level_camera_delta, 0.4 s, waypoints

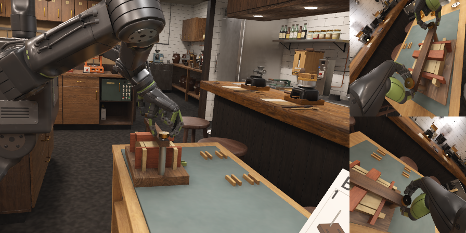R -17 246 861, 0 100 1, 99 0 17, 34, tips 15 22 124, 24 70 125, 8 71 125, -10 43 56, -22 42 51. L -83 247 1107, -1 100 0, -89 -1 45, 33, tips 15 -23 124, 24 -71 126, 6 -71 125, -10 -42 57, -22 -41 51. Base. Camera 422, 2 22 98, 100 -7 0

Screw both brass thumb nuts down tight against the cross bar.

R501501498500426500501t500500500i500501500m499501500r500499505l500498505 L501500499501425500502t500501500i500499500m500499500r500501508l501502506 B500500500
